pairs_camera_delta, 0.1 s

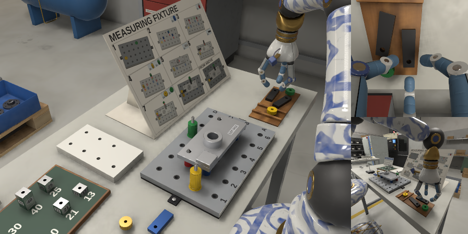R 320 -108 1062, 0 80 59, -45 -53 72, 39, tips 0 -27 146, 24 13 147, -24 14 146. Base. Camera 593, -1 -80 -60

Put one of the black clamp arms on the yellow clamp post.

position x=+0 y=+12 z=+9 rotation rx=+0.1 ry=+0.2 rz=+0.0 grip=+1 thumb thumb_x=+0 thumb_y=+0 thumb_z=+0 index index_x=+1 index_y=+0 index_z=+0 middle middle_x=-1 middle_y=+0 middle_z=+0 | base forward=+0 left=+0 turn_left=+0.0
